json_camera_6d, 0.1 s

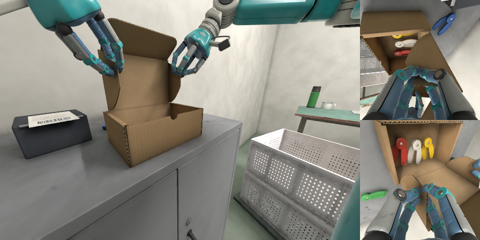R -3 -143 362, -60 79 11, -80 -60 -6, 6, tips 0 -7 123, 13 0 125, 0 13 124, -8 0 121. L -142 -106 241, 18 58 80, -98 14 12, 7, tips 0 6 122, 8 0 125, 0 -15 125, -13 0 125. Base. Head -40 17. Camera 1055, 0 -95 -30
{"right": {"position": [-0.003, -0.143, 0.362], "rotation": [-0.020, 0.128, -0.992, -0.800, -0.597, -0.061], "gripper": 0.006, "thumb": [0.000, -0.007, 0.123], "index": [0.013, 0.000, 0.125], "middle": [0.000, 0.013, 0.124], "ring": [-0.008, 0.000, 0.121]}, "left": {"position": [-0.142, -0.106, 0.241], "rotation": [0.047, 0.803, -0.594, -0.983, 0.143, 0.116], "gripper": 0.007, "thumb": [0.000, 0.006, 0.122], "index": [0.008, 0.000, 0.125], "middle": [0.000, -0.015, 0.125], "ring": [-0.013, 0.000, 0.125]}, "base": [0.000, 0.000, 0.000], "head": [-0.701, 0.302]}

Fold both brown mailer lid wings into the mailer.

{"right": {"position": [0.005, -0.126, 0.355], "rotation": [0.006, 0.163, -0.987, -0.758, -0.642, -0.111], "gripper": 0.000, "thumb": [0.000, 0.006, 0.116], "index": [-0.007, 0.000, 0.113], "middle": [0.000, -0.007, 0.113], "ring": [0.007, 0.000, 0.114]}, "left": {"position": [-0.130, -0.089, 0.239], "rotation": [0.022, 0.841, -0.540, -0.987, 0.103, 0.120], "gripper": 0.000, "thumb": [0.000, -0.005, 0.117], "index": [-0.013, 0.000, 0.111], "middle": [0.001, 0.005, 0.113], "ring": [0.007, 0.000, 0.113]}, "base": [0.000, 0.000, 0.000], "head": [-0.701, 0.302]}
